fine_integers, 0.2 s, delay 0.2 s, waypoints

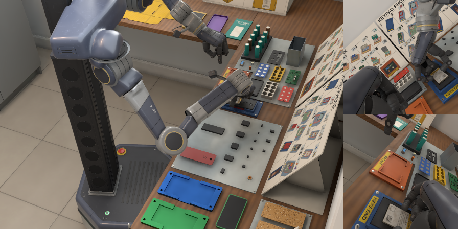R 471 -7 781, -16 8 -98, 35 94 2, 17, tips 17 24 107, 17 69 108, 6 45 64, -10 42 57, -22 41 52. L 409 116 876, 28 -14 -95, -85 42 -32, 0, tips 21 -44 81, 17 -48 125, 6 -44 74, -10 -40 66, -22 -38 59. Base. Camera 439 -1351 1992, -11 72 -69, 99 10 -6
47118,-687,78137,-5205,-29207,-752,1741,1713,2417,10671,1698,6860,10811,649,4455,6438,-975,4236,5734,-2180,4147,5233,40909,11590,87605,-15594,24991,-4065,0,2112,-4440,8060,1710,-4820,12466,619,-4350,7439,-990,-4015,6604,-2238,-3837,5944,0,0,0

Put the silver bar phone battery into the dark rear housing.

47118,-682,78144,-5211,-29221,-713,2238,1707,2116,10672,1605,7268,10822,649,4455,6538,-981,4254,5718,-2123,4069,5207,40890,11542,87587,-15526,24935,-4111,0,2109,-4451,8067,1749,-4711,12479,601,-4343,7541,-993,-4007,6748,-2238,-3838,5937,43,-24,5
